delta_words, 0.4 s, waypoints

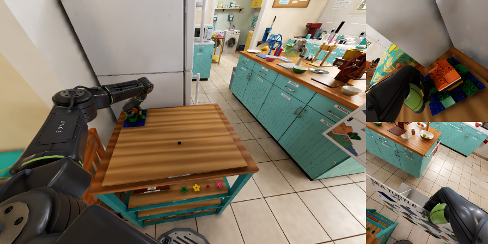R 643 70 131, -35 91 23, 93 32 18, 0, tips 14 40 124, 19 53 125, 4 53 125, -13 52 121, -27 51 109. L -290 457 569, 0 100 0, 99 -1 10, 0, tips 18 -39 106, 19 -51 107, 7 -44 68, -10 -41 61, -21 -40 55. Base. Head 24 41. Camera 1360, 0 66 75, 100 0 0

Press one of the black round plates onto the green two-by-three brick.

R up 1 open 1t505520492i501486494m500496498r500498499 L right 1 down 6 tipaway 0t500499499i500501500m500500500r500500501l500500500 B500500500
